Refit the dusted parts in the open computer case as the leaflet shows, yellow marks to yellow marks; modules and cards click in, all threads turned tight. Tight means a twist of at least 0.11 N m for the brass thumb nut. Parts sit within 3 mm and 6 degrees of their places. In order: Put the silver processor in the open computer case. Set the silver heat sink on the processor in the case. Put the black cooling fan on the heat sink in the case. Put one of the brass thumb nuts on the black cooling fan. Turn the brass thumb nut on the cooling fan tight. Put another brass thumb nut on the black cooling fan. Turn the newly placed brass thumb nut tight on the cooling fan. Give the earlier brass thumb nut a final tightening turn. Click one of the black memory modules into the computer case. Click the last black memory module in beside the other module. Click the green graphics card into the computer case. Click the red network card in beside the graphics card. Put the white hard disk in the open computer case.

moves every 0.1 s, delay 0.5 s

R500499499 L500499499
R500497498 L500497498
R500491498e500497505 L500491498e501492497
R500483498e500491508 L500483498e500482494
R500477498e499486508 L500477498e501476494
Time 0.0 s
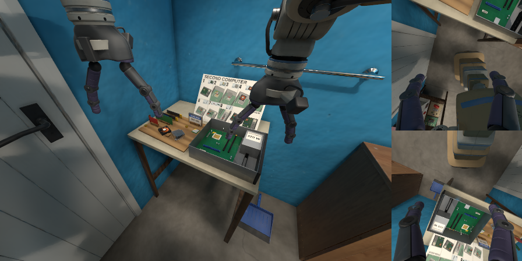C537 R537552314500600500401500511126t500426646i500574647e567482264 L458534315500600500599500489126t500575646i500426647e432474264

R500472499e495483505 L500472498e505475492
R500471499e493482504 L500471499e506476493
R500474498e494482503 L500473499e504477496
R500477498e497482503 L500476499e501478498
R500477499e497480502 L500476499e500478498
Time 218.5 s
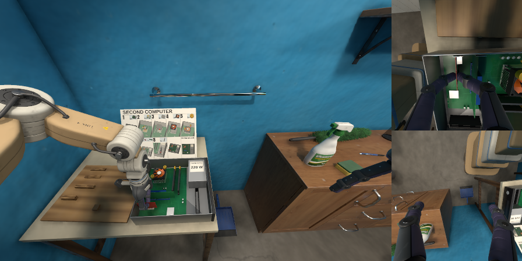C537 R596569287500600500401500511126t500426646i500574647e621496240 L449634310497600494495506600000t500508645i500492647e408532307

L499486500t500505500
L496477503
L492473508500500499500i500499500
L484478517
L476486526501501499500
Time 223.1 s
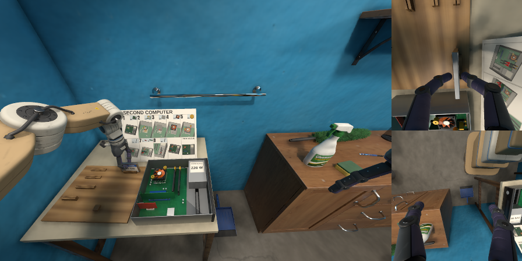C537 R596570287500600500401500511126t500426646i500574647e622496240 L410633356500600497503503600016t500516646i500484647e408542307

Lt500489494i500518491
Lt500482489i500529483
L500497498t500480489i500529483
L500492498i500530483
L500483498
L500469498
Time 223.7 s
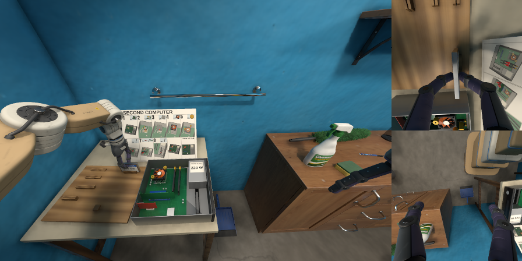C537 R596570287500600500401500511126t500426646i500574647e622496240 L410633356500600497503503600006t500511646i500489647e408542307

L501457497500499500500
L508456494500496500500
L517462490499491500500
L530475484499484500500e501482497
L543487478498477499500e501485497
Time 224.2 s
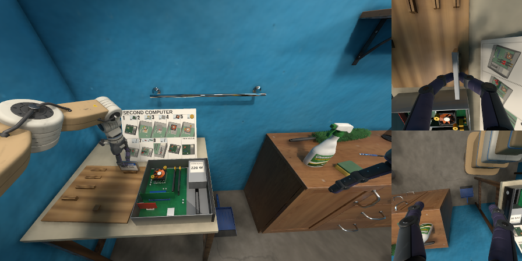C537 R596570287500600500401500511126t500426646i500574647e622496240 L410629356500600497502503600003t500509645i500490646e408540306

L552495473498472499500e505489499
L558497472498469500500e513492502
L561499470498468500500e520495505
L562499470498467500500e524494505
L562499470498467499500e528498506
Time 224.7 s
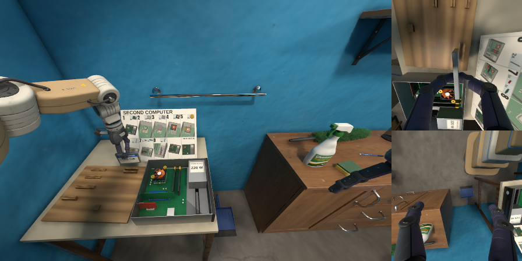C537 R596570287500600500401500511126t500426646i500574647e622496240 L420611352500600497486503599003t500509645i500490646e405527304

L561499471498467499500e532500506
L560499471498467500500e537502506
L560498471498467500500e540502504
L560499471498467500500e544500501
L558500471498468500500
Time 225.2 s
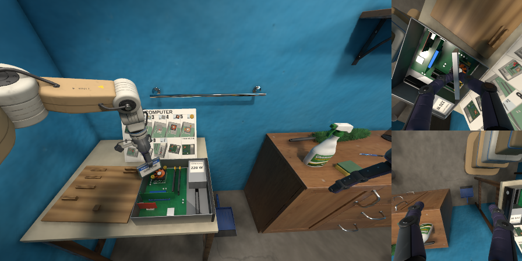C537 R596570288500600500401500511126t500426646i500574647e622496240 L450611338502600496435505576003t500509645i500490646e411522305

L552503475499472500500
L543509478499476500500
L527520486499484500500
L516529491500490500500
L506527496
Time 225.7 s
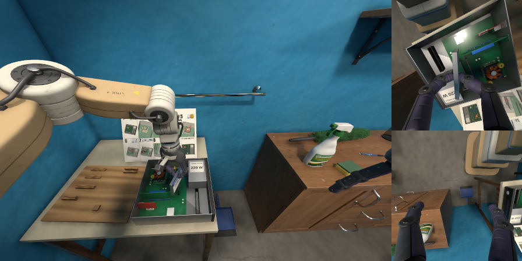C537 R596570288500600500401500511126t500426646i500574647e622496240 L481611324504600495404505527003t500509645i500490646e429522307

L501518498
L498509499500500499500
hold
hold
hold
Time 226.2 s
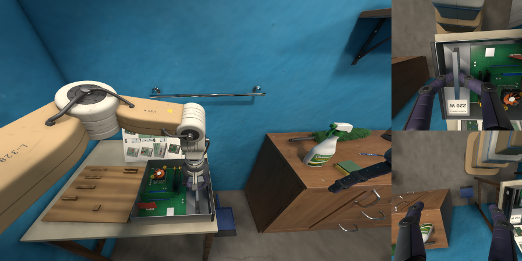C537 R595570288500600500401500511126t500426646i500574647e621496240 L498621316504600495400504496003t500509645i500490646e446530307

L499498499
hold
hold
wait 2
L498498500
hold
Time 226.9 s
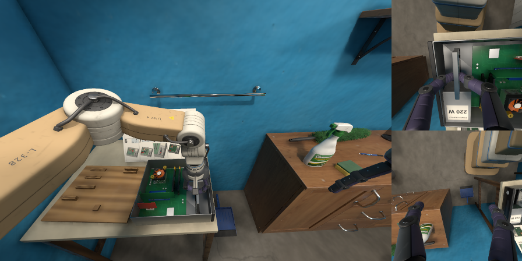C537 R596570288500600500401500511126t500426646i500574647e621496240 L499624316505600495400505495003t500509645i500490646e447534307

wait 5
L498500499
L499502499500500499500
L499504499
L499504499
L499503499
L499502499
hold
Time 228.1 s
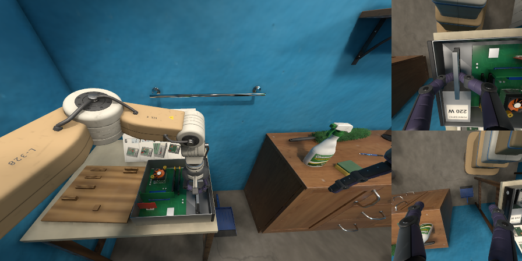C537 R596570288500600500401500511126t500426646i500574647e621496240 L498624316505600495400504495003t500509645i500490646e447534307

L499499502
L499499502501500499500
L499500500503500500500
L498501497504500500500
L499500496504500500500
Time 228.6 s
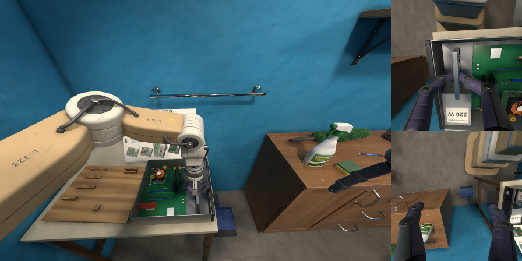C537 R596570288500600500401500511126t500426646i500574647e621496240 L498627316505600495400505495003t500509645i500490646e446536307

L499501496
L499503497502500500500
L498504498
L499504499
L499504499e503502500
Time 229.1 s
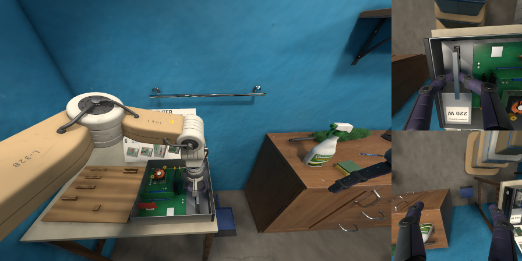C537 R596570288500600500401500511126t500426646i500574647e621496240 L498628317505600498400505496003t500509645i500490646e446536307

L499505499e504500499
L498505499e502502500
L499504499
L498504499
L499503499
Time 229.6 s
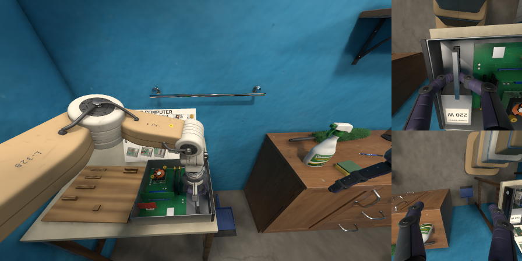C537 R596570288500600500401500511126t500426646i500574647e621496240 L498630316506600501400506496003t500509645i500490646e446538307

L499504499
L499503499
L499502499
hold
hold
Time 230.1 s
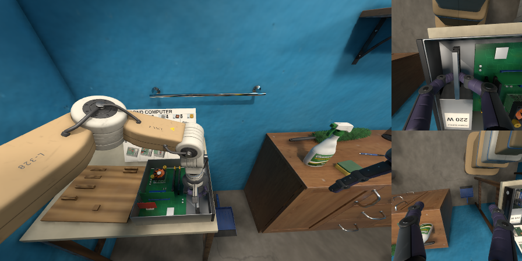C537 R596570288500600500401500511126t500426646i500574647e621496240 L498632316505600501400505496003t500509645i500490646e447538307

Lt500485493i500525487
L499498499t500494498i500510496
Lt500501500i500499500
Lt500503500i500497500
Lt500504500i500496500
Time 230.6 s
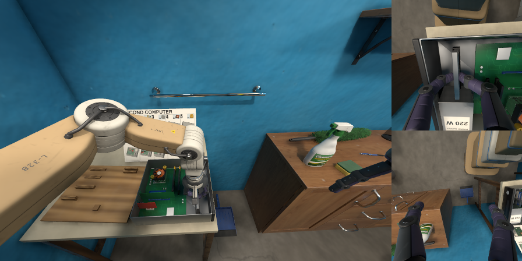C537 R596570288500600500401500511126t500426646i500574647e621496240 L498635316506600501400506496003t500509645i500490646e447540307

L499498499t500516500i500485500
L499491499t500521500i500480500
L499482499
L499466499t500508500
L498452499
L499444499i500499500e495463496
L499445499e498458492
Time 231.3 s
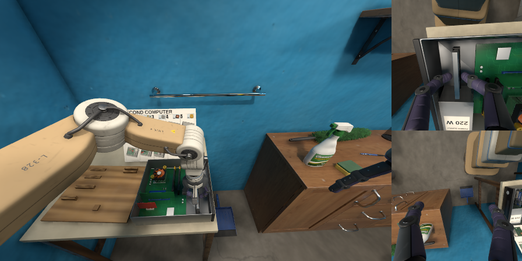C537 R596570288500600500401500511126t500426646i500574647e621496240 L498634316505600501400505496025t500521646i500480647e447540307

L499459498e501466491
L499473498
L499487499
L498495500499500500500
hold
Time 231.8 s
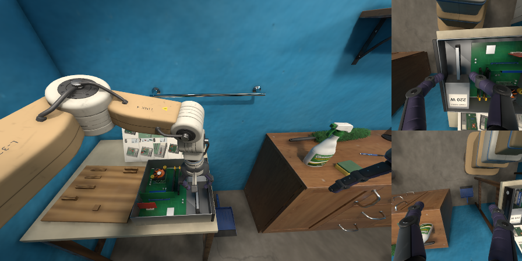C537 R596570288500600500401500511126t500426646i500574647e621496240 L498614316506600501400506496050t500533646i500467647e444528307

hold
L499499498
hold
hold
L499499499
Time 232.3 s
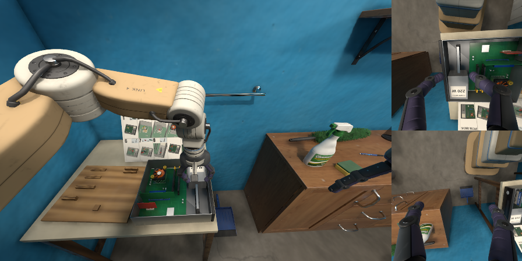C537 R596570288500600500401500511126t500426646i500574647e621496240 L498604316506600500400506496050t500533646i500467647e444518304

hold
hold
hold
hold
hold
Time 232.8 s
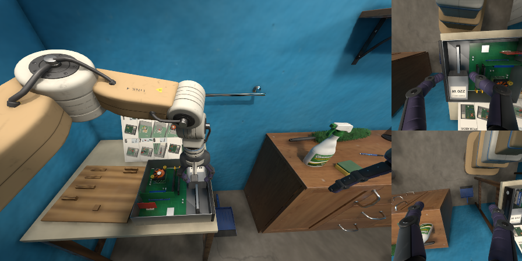C537 R596570288500600500401500511126t500426646i500574647e621496240 L498604316506600500400506496050t500533646i500467647e444518304

hold
hold
hold
hold
hold
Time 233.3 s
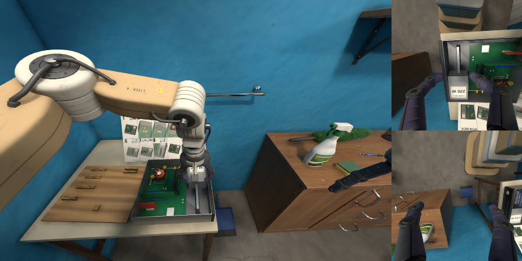C537 R596570288500600500401500511126t500426646i500574647e621496240 L498604316506600500400506496050t500533646i500467647e444518304

done
